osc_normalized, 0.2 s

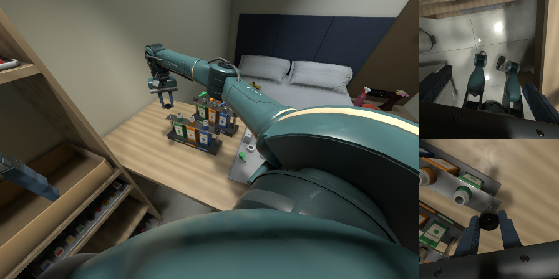R 633 -328 198, 1 0 -100, 48 88 1, 29. L 334 112 331, 0 0 -100, 0 -100 0, 110. Base. Head -45 45. Camera 87 -58 546, 50 -50 -71, -71 -71 0

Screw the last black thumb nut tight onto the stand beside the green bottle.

[0.017, -0.012, -0.059, 0.005, 0.005, 0.001, 0.56, 0.000, 0.000, 0.000, 0.000, 0.000, 0.000, -1.00, 0.000, 0.000, 0.000, 0.000, 0.000]
